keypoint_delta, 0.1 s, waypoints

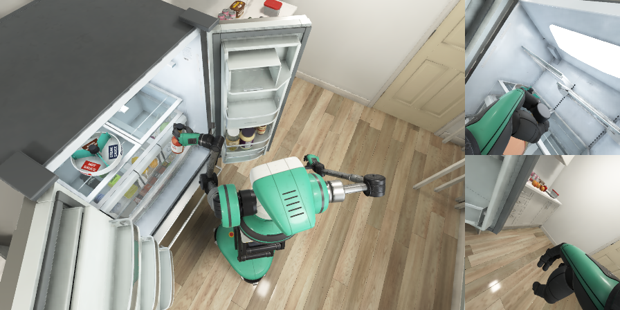R 573 1478 768, 0 98 18, 2 -18 98, 29, tips 15 25 124, 23 69 125, 7 69 126, -10 40 66, -22 39 60. L -228 963 688, -61 17 78, 79 18 58, 0, tips 15 -39 122, 23 -52 124, 6 -43 121, -10 -43 56, -22 -42 51. Base. Camera 1615, 4 87 49, 100 -4 0

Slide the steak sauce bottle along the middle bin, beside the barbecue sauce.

R500501499501499500501499500 L495498498499499499499499499t499478490i498510496m499507496r500500500l501501501 B500500500
